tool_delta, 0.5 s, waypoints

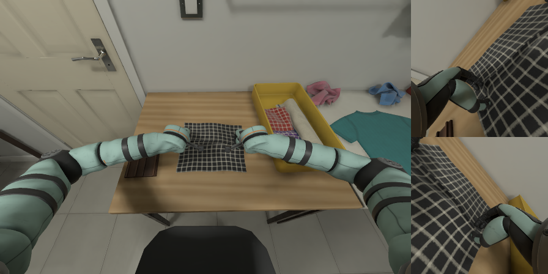R 137 538 352, 0 100 1, 1 -1 100, 15, tips 14 29 102, 17 54 104, 3 59 104. L -78 537 359, 0 100 3, -1 3 -100, 32, tips 13 -20 103, 18 -65 105, 3 -64 105. Base. Head 0 46. Camera 549, 0 81 59, 100 0 0

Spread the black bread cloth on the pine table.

R500500502500500500507t500493502i500503501m500499500 L500501502500500500501t500500500i500505500m500502500 B500500500
